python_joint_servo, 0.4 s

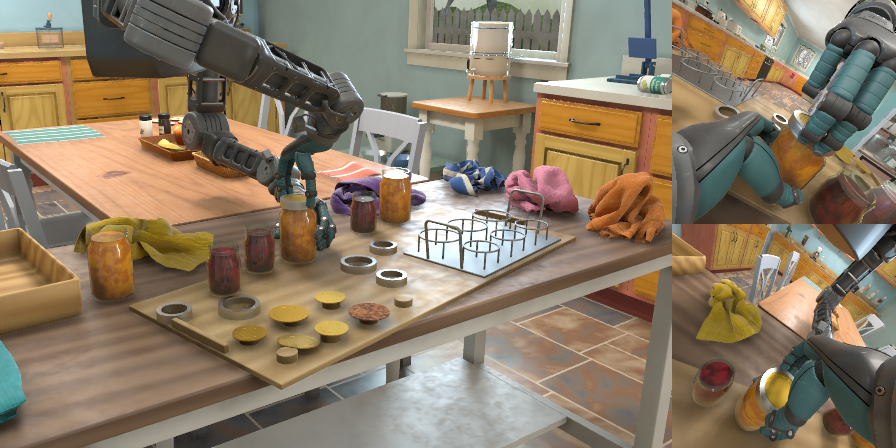R joints 82 60 -108 115 115 -66 -92, 335 -194 134, -1 -1 -100, -71 71 0, 63, tips 15 6 125, 24 84 126, 6 84 125, -10 42 56. L joints -10 4 -45 97 27 -21 39, 336 -192 56, -9 -89 -44, -99 11 -2, 67, tips 15 -6 124, 21 -87 125, 4 -88 125, -13 -86 121. Torso joints 464. Base. Camera 607 -1502 496, -14 94 -30, 99 15 1
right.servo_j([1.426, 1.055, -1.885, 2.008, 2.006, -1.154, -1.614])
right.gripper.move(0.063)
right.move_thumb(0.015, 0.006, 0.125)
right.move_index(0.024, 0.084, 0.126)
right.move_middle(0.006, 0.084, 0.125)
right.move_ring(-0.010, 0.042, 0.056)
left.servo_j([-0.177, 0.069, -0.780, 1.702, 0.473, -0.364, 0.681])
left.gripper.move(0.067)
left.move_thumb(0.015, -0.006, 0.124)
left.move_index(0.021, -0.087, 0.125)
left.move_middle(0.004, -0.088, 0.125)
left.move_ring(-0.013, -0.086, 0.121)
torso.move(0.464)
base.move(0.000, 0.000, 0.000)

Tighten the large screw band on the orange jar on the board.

right.servo_j([1.411, 1.290, -1.933, 2.214, 1.737, -0.705, -0.889])
right.gripper.move(0.047)
right.move_thumb(0.017, 0.036, 0.120)
right.move_index(0.023, 0.070, 0.124)
right.move_middle(0.006, 0.069, 0.122)
left.servo_j([-0.179, 0.071, -0.779, 1.705, 0.474, -0.362, 0.681])
left.gripper.move(0.052)
left.move_thumb(0.016, -0.043, 0.118)
left.move_index(0.020, -0.066, 0.123)
left.move_middle(0.004, -0.077, 0.124)
left.move_ring(-0.013, -0.081, 0.121)
